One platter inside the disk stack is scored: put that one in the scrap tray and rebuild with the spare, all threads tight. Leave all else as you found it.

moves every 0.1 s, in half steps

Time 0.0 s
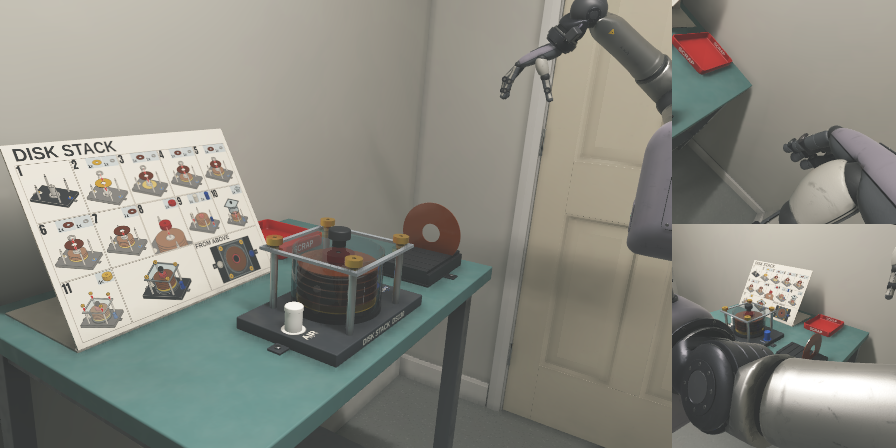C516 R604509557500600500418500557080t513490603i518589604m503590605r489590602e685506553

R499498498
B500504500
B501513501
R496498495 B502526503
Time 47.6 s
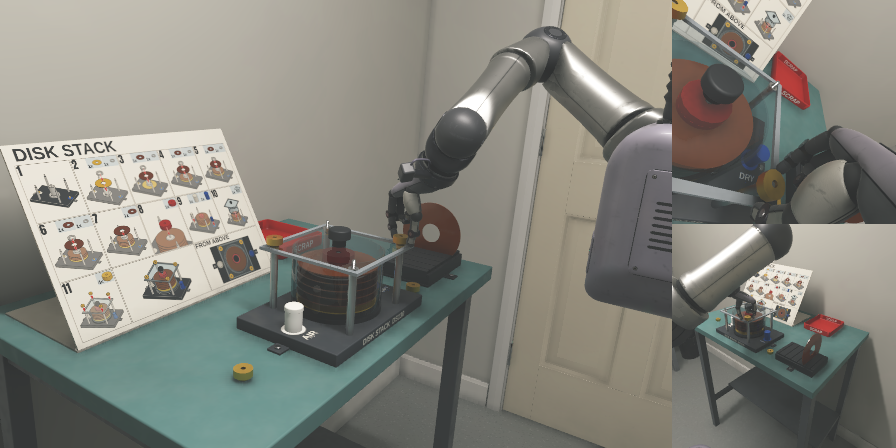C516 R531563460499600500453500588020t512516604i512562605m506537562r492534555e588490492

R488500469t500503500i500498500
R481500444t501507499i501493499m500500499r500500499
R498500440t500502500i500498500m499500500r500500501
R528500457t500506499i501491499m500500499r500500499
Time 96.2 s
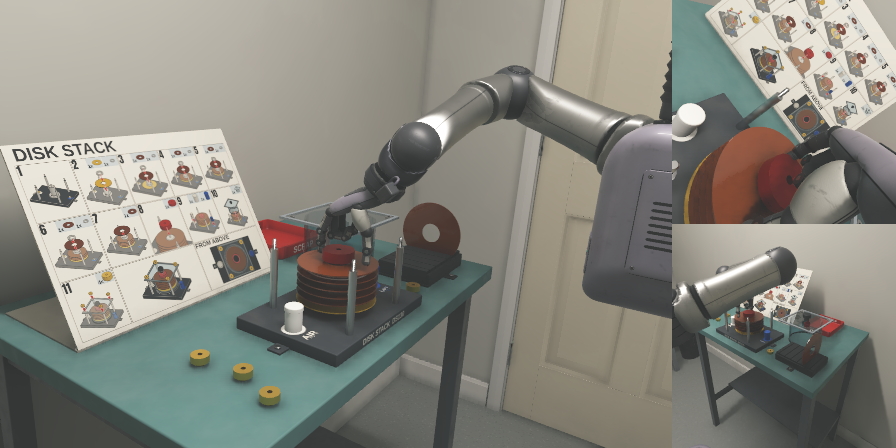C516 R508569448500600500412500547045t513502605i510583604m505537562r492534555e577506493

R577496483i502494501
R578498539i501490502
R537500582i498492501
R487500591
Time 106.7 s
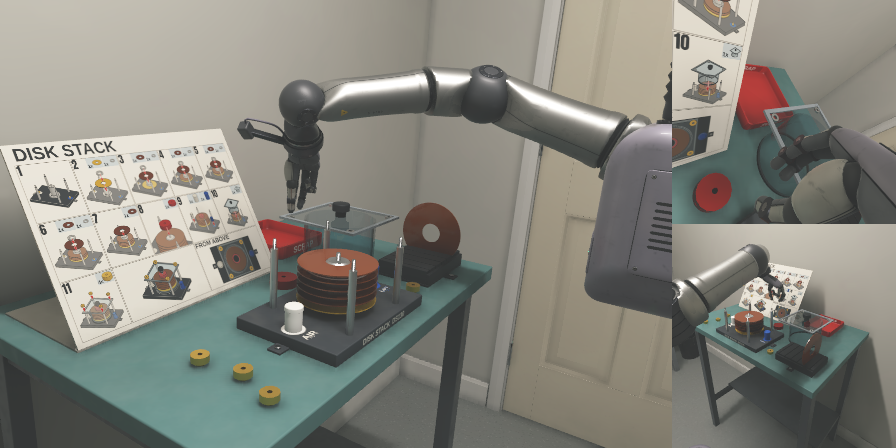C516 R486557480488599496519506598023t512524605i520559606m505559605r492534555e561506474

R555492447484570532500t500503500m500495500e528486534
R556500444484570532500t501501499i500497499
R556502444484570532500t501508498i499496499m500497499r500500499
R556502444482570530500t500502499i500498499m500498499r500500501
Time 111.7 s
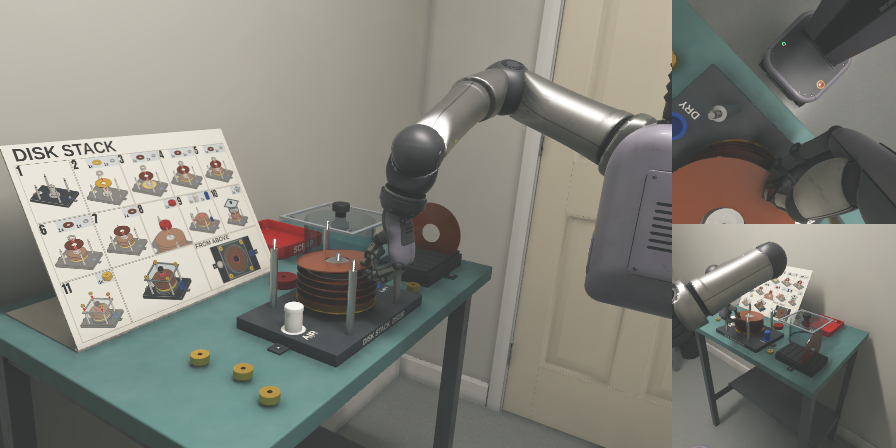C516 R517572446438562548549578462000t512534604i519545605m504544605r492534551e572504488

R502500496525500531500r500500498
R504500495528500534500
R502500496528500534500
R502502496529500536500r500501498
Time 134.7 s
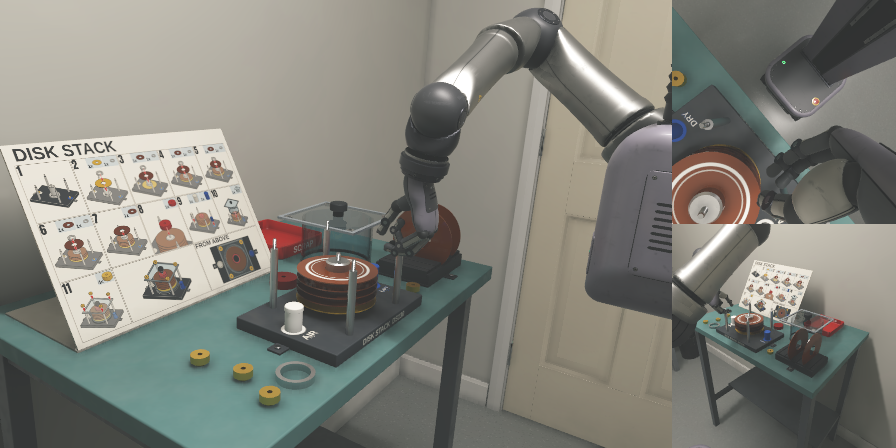C516 R523560440439565546555576465011t513527604i520551605m505551605r492534556e578485478

R492600516491518512500
R483590515
R481562514
R487530509
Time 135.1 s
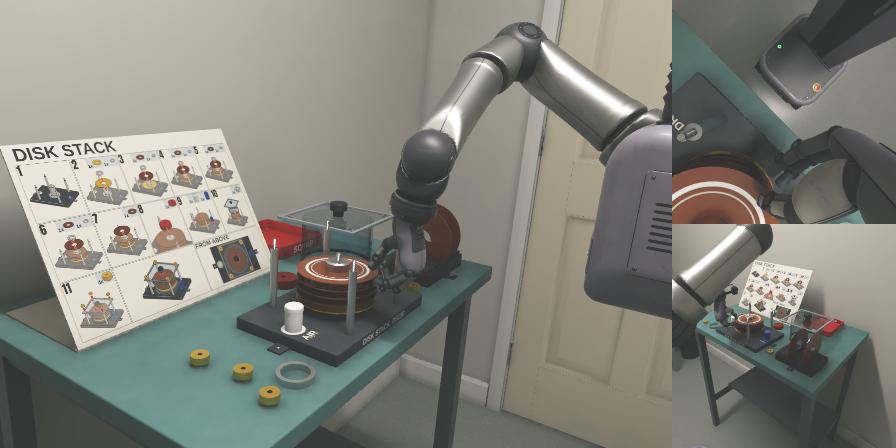C516 R520574443440564547551577460011t513527604i520551605m505551605r492534556e574490479

hold
hold
hold
R496498501
R491498504
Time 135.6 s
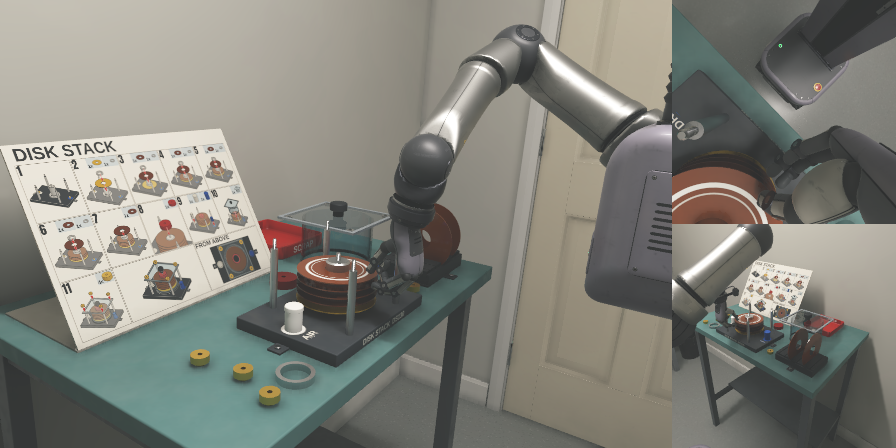C516 R520575444439564547551577461011t513527604i520551605m505551605r492534556e573491479

R489500505
R489500505
R492500506
R494498505
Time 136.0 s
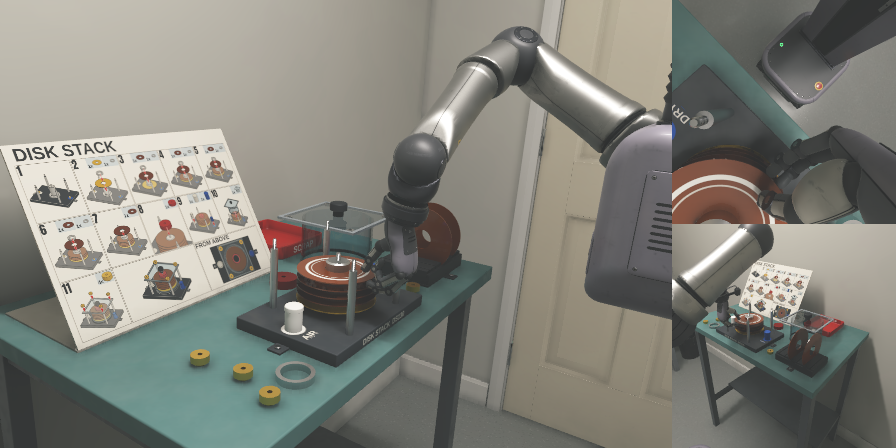C516 R518575445439564547551577461012t513527604i520552605m505552606r492534556e573492479

R494498505
R494500505
R495500504
hold
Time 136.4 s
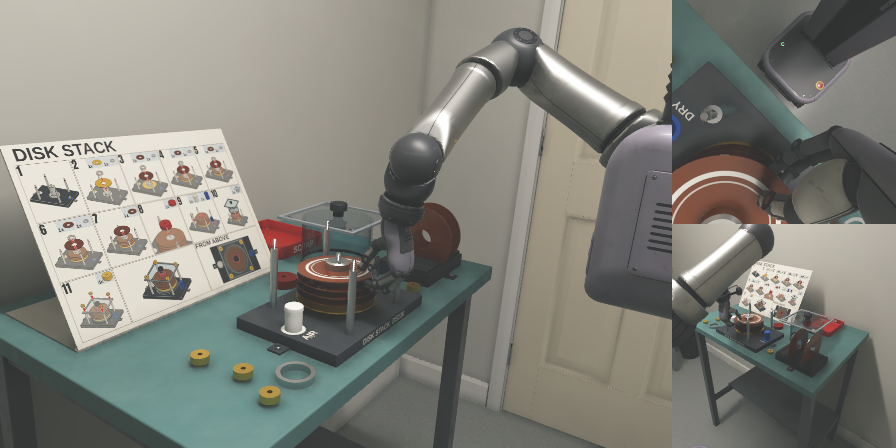C516 R517575446439564547551577461012t513527604i520552605m505552606r492534556e573492480

hold
hold
Rt500504500i500495500m500494500
hold
Ri500495500m500494500
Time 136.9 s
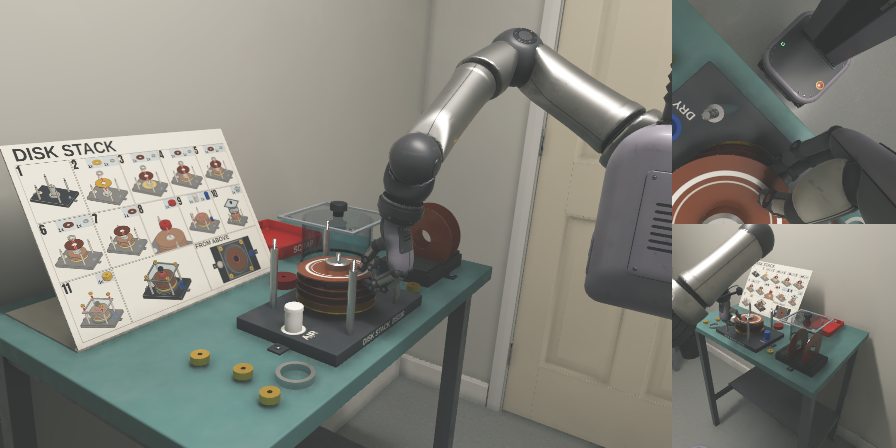C516 R517575446439564547551577461006t513529604i520549606m505548606r492534556e573492480

Rt500504501i500494500m500494500
Ri500494500
Rt500500499i500497500m500498499
Rt501507497i498496498m500496497r500500499
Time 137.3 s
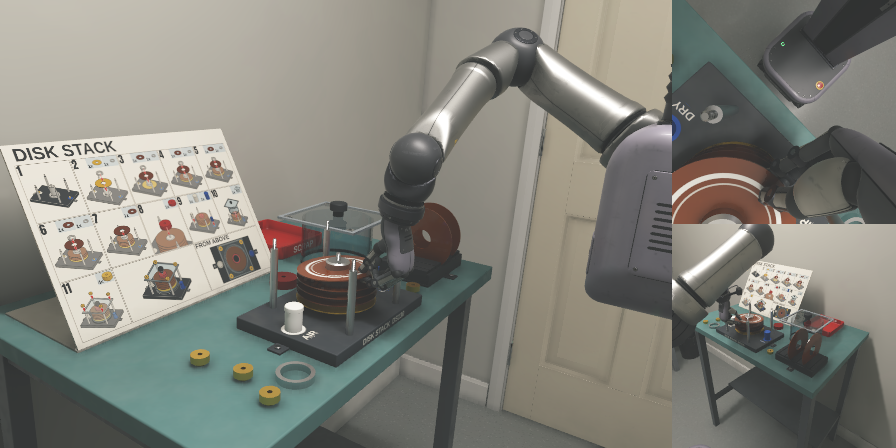C516 R517575446439564547551577461002t513530605i521546607m505544607r492534556e573492480

Rt501515493i497492495m499494495r500500497
Rt502520492i498492496m499493496
R499500498
Rt503518493i499493497m500491496r500500498
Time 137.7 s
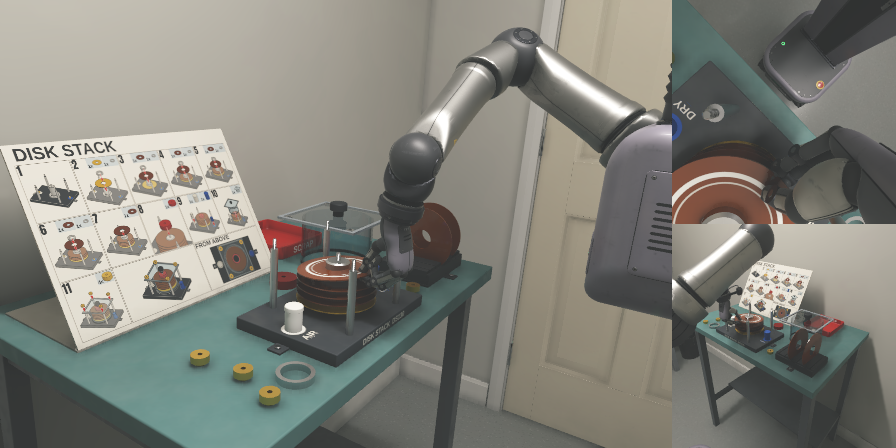C516 R517575446439564547551577461000t513533604i520544605m505544605r492534553e573492480

R499500498i498492497r500500498
R500500500505500506500t502517493r500500498
R502500499515500517500
R503500498523500528500m497491495r500500498
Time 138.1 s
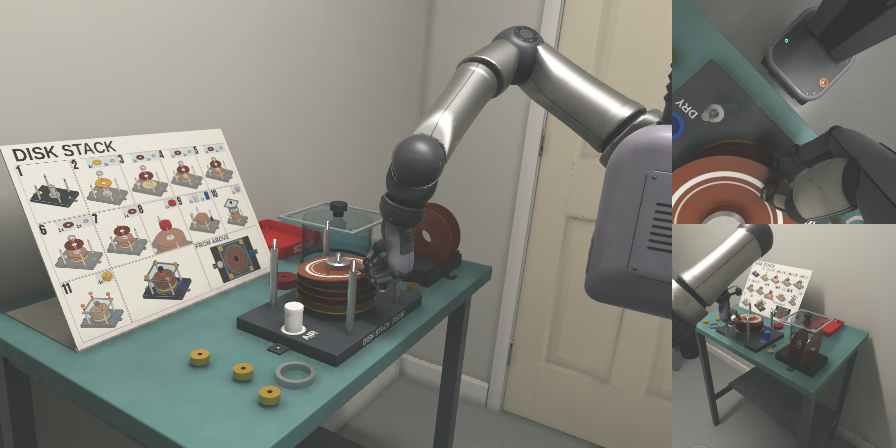C516 R517575446437560549548580463000t513533604i520544605m507543605r492534551e572491478

R504500495528500534500
R504500495528500534500
R504502495528500534500t502517493r500501498
R502502496528500534500
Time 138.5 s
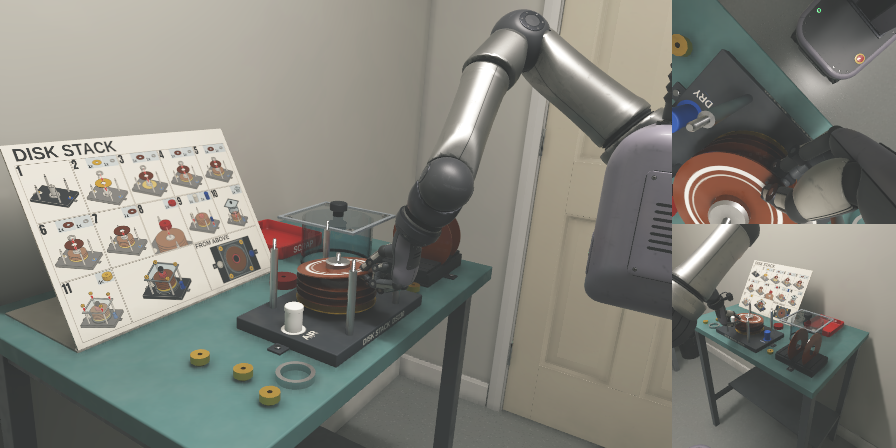C516 R517575446427537557529593478000t513533604i520543605m506543605r492534549e570486469

R502504496527500537500
R502502496527500537500
R503504498527500537500r500501499e465522449
R502504499528500534500e461536464
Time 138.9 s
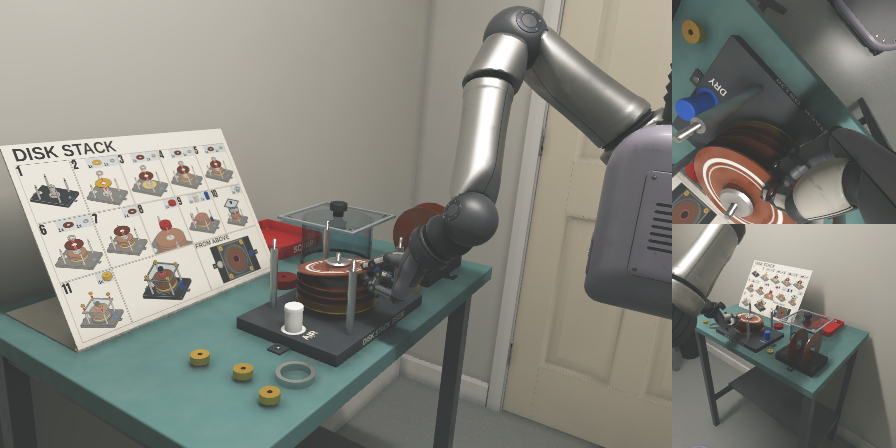C516 R517574446421509561508600494000t513533604i520543605m506542605r492535548e565487459

R502504499526500533500e461548477
R502500499524500529500e464550484
R500498497520500527500e470548492
R500494497515500521500i498494497m499494497e478540501
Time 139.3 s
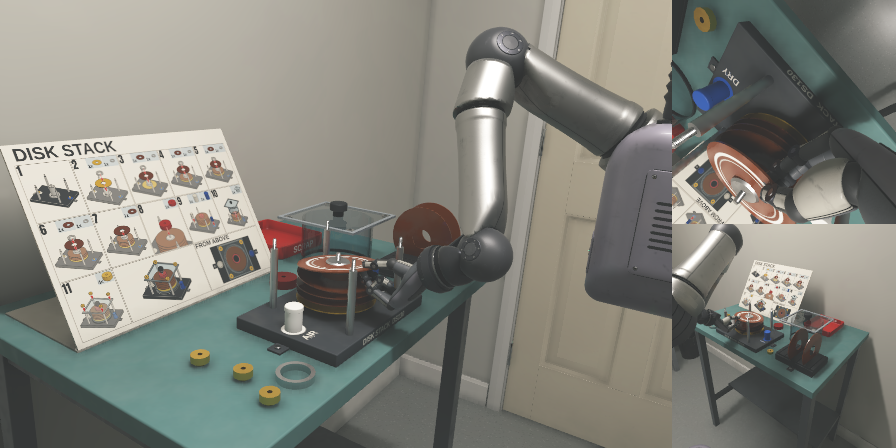C516 R517574446422486561489599509000t513532604i520542605m506542605r492536547e559495456

R502492499511500515500e488530507
Re494518509
hold
R500498500
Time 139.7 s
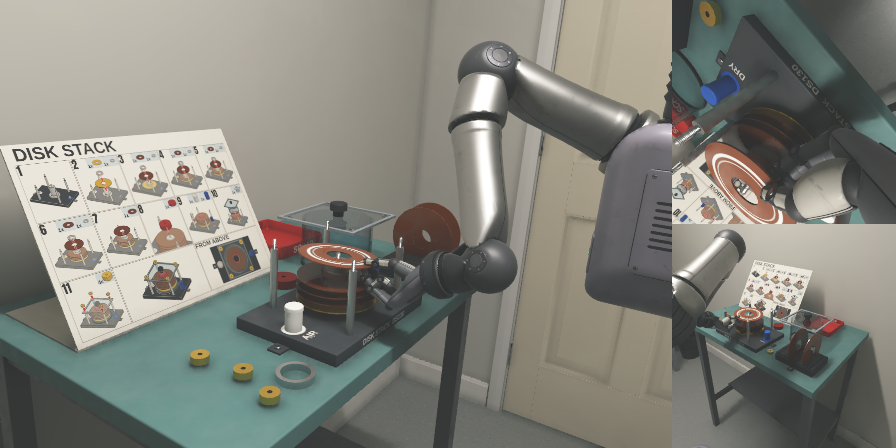C516 R517573446423478560483598513000t513533604i519543605m506542605r492536547e557499457

R500498500501500502500
hold
hold
R499484498e505500516
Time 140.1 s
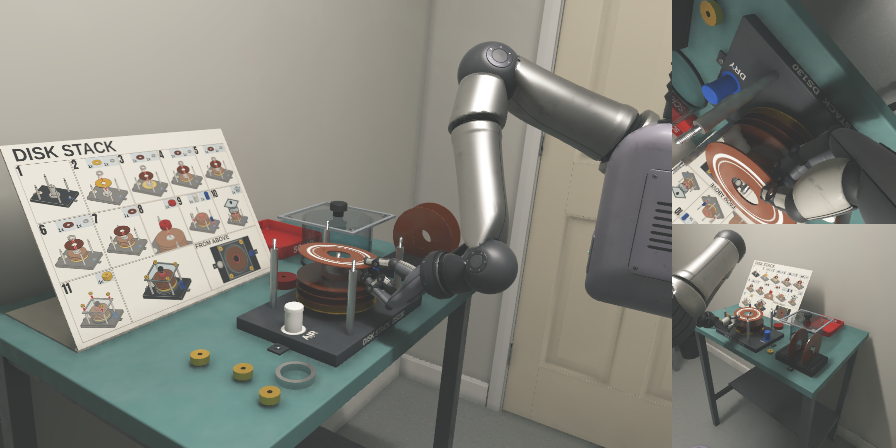C516 R517573446423478560482597513000t513533604i519543605m506542605r492536547e557499457

R499466498e512496531
R500446500e522480536
R500434503499500498500
R495428514493498488500
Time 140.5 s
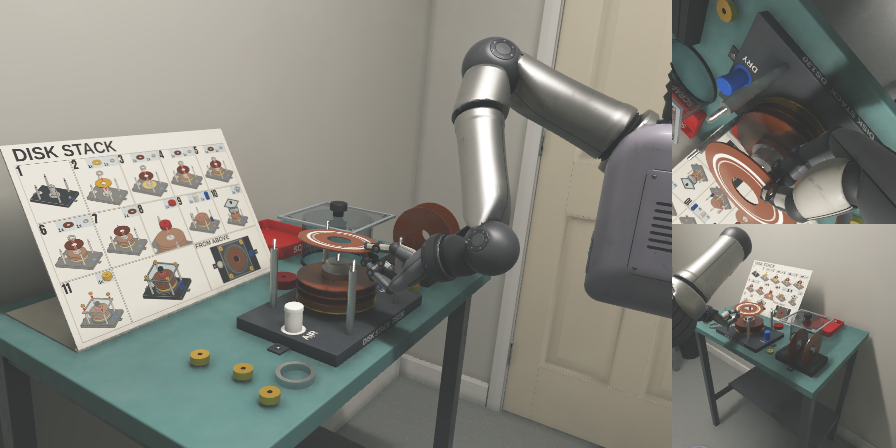C516 R517565446423478560482598513000t513533604i519543605m506542605r492536547e560496463

R492428526484494475500
R487426539475490466500e603432586
R486424545472488461500e613444586
R487436537476490468500e594464567
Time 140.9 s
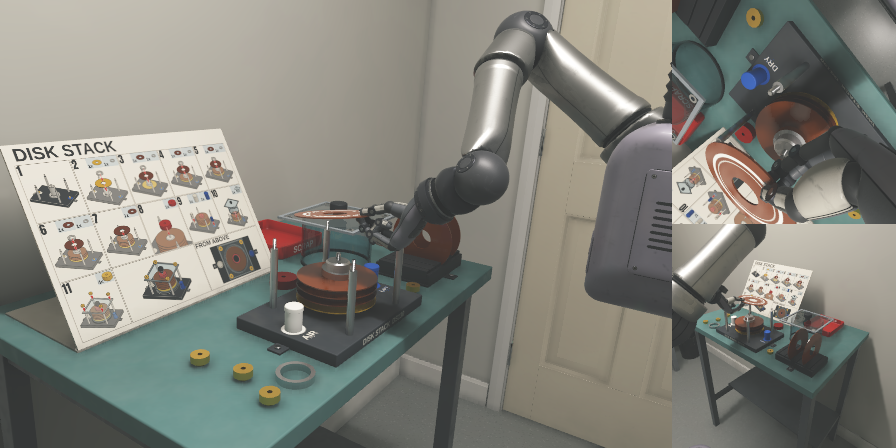C516 R515553452418500558501600501000t513533604i519543605m506542605r492536547e576485476

R489454523481492477500e564484547
R493476510
R495488504496498495500t501519492
hold
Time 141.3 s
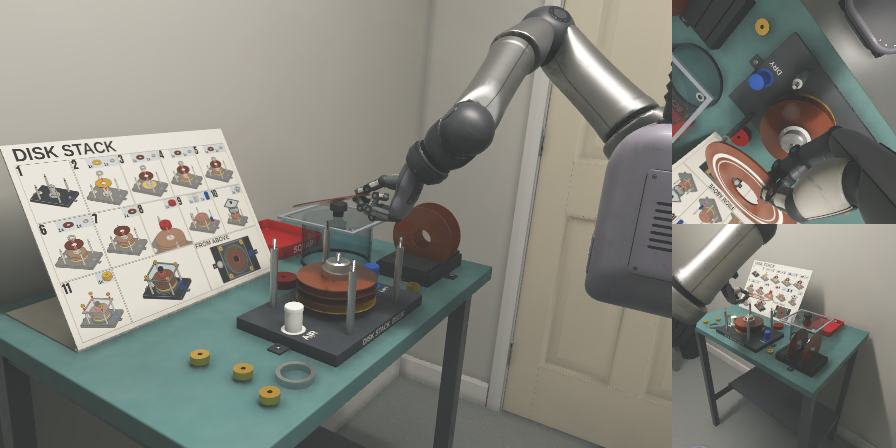C516 R513547455417514554512599492000t513533604i519543605m506542605r492536547e584483483

hold
hold
B503499500
R500500497 B510498499
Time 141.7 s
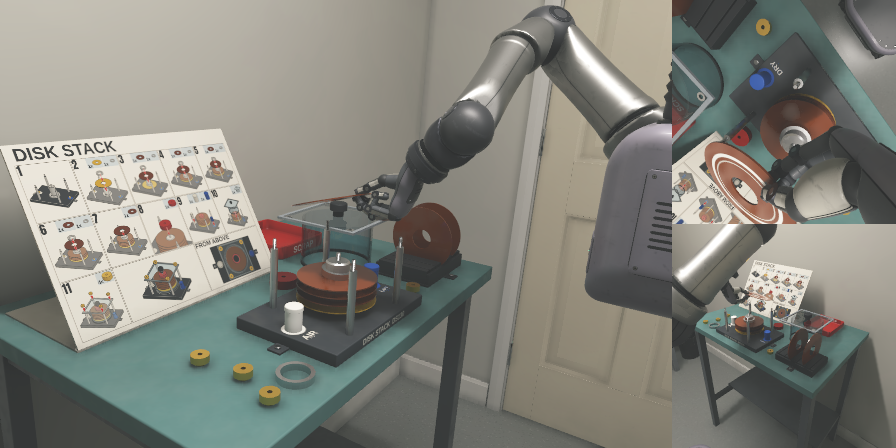C516 R513547455417514554512599492000t513533604i519543605m506542605r492536547e584483483

B516498498
B514499498
hold
hold
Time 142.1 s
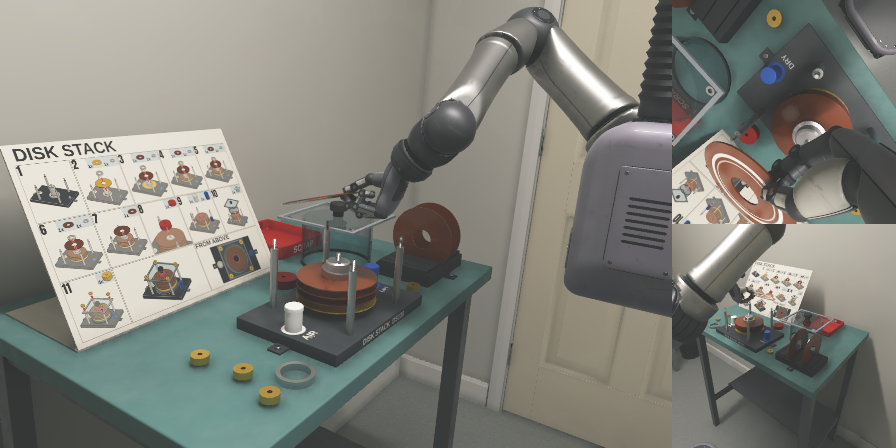C516 R508548460417514554512599492000t513533604i519543605m506542605r492536547e580483486

hold
hold
hold
Ri500494498
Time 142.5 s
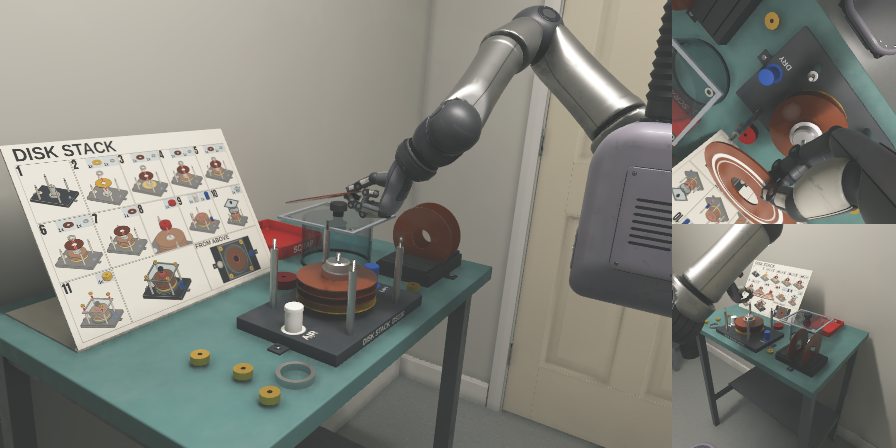C516 R510547459417514554512599492000t513533604i519543605m506542605r492536547e581483486

hold
hold
R497500512499500498500
R490500530498500497500
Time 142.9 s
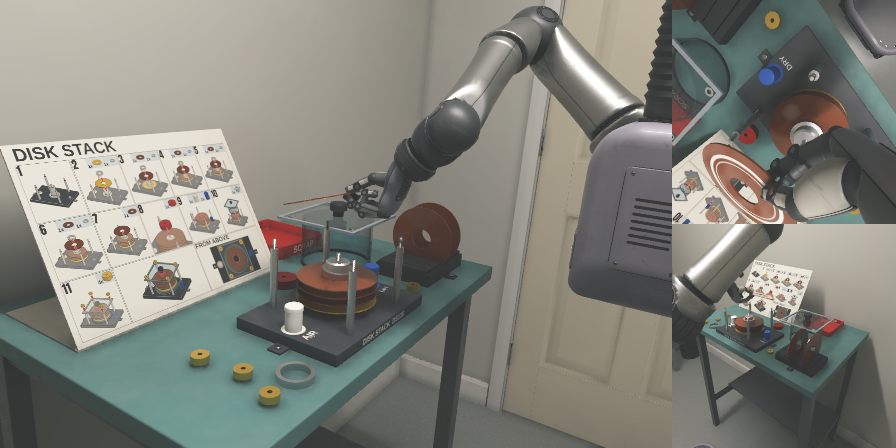C516 R509547459417514554512599492000t513533604i521543605m506543605r492536547e581483486

R480502560495500494500
R470504587494500492500
R463506612494500489500
R460506627493500488500
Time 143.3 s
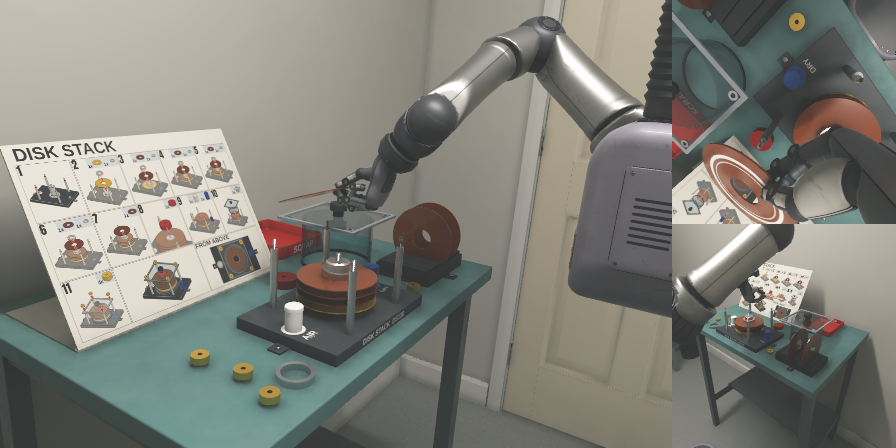C516 R504548473418520554517598489000t513533604i521543605m506543605r492536547e586487493

R458506631492500486500
R457506634490500487500
R456504632490500487500
R455506635490500487500
